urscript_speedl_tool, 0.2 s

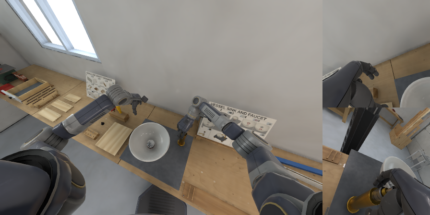R 155 662 338, 1 100 0, -70 0 -71, 55, tips 15 12 124, 23 81 125, 6 81 125, -10 40 66, -21 39 59. L -148 505 430, 0 100 0, -12 0 -99, 69, tips 15 -5 125, 24 -88 126, 6 -88 125, -10 -40 66, -21 -39 60. Base. Camera 1679, 0 76 65, 100 0 0

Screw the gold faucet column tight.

speedl(in_tool([-0.003, -0.001, -0.001, -0.01, 0.00, -1.13]), a=5) # right
rq_move(110) # right
set_thumb([0.000, 0.000, 0.000]) # right
set_index([0.000, 0.000, 0.000]) # right
set_middle([0.000, 0.000, 0.000]) # right
set_ring([0.000, 0.000, 0.000]) # right
set_little([0.000, 0.000, 0.000]) # right
speedl(in_tool([-0.003, 0.000, 0.000, 0.00, 0.00, 0.00]), a=5) # left
rq_move(71) # left
set_thumb([0.000, 0.000, 0.000]) # left
set_index([0.000, 0.000, 0.000]) # left
set_middle([0.000, 0.000, 0.000]) # left
set_ring([0.000, 0.000, 0.000]) # left
set_little([0.000, 0.000, 0.000]) # left
set_base([0.000, 0.000, 0.00])
